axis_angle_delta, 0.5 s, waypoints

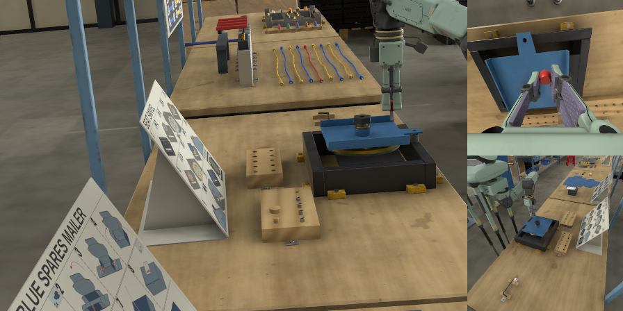R 536 -50 181, 0 1 -100, 11 99 1, 20. Base. Camera 856 1699 614, 4 -96 -29, -100 -1 -9

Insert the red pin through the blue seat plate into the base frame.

position: -6.4 -4.2 -3.1; rotation: -0.64 0.77 -0.07 0.8; gripper: 0.0
